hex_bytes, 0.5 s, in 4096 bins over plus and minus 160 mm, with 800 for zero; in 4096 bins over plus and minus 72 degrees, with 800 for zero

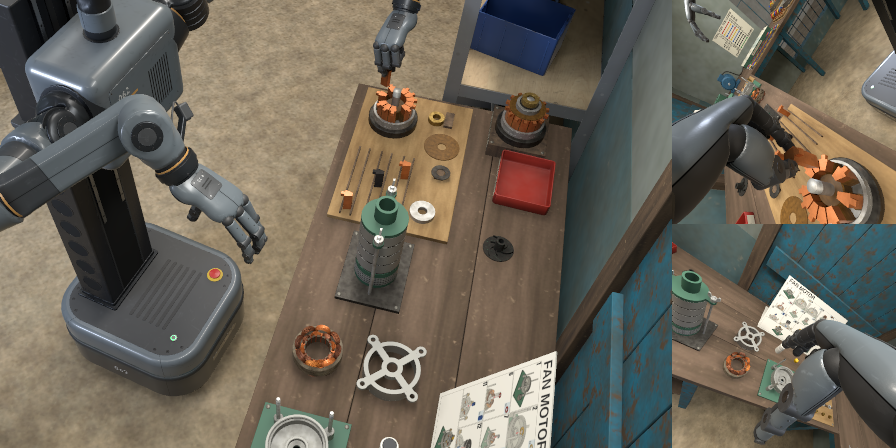R -125 958 700, 0 100 0, 91 0 -41, 96, tips 17 -13 122, 29 106 123, 6 107 125, -18 107 121. L 186 1158 1321, 13 97 -20, 52 10 85, 2, tips 17 -31 123, 24 -55 125, 6 -45 64, -13 -42 57. Base. Camera 2143, 4 80 60, 100 -5 0

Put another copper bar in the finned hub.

8008008008008008000008008008008008008008008008008008008008E697692281880C837FFF800800800800800800800800800800800800800800800
